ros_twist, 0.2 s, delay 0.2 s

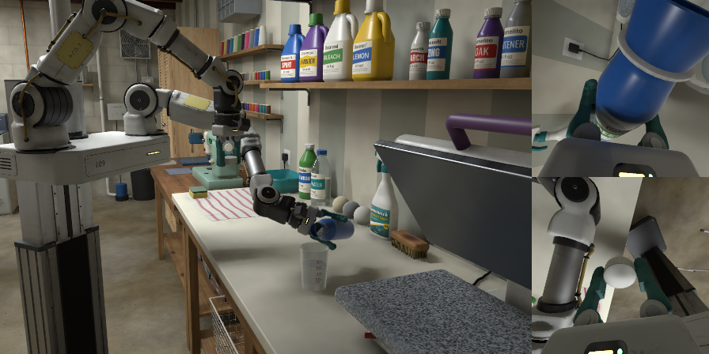R 412 76 281, 0 0 -100, -31 -95 0, 38. L 690 123 111, 93 16 -34, -30 -23 -92, 59. Camera 959 -884 464, -41 89 -20, 91 42 0

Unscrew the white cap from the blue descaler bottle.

right_twist: {linear: {x: 0.000, y: 0.000, z: 0.000}, angular: {x: 0.00, y: 0.00, z: 0.00}}
right_gripper: {position: 0.000}
left_twist: {linear: {x: 0.002, y: 0.000, z: 0.002}, angular: {x: 0.00, y: 0.00, z: 0.00}}
left_gripper: {position: 0.049}
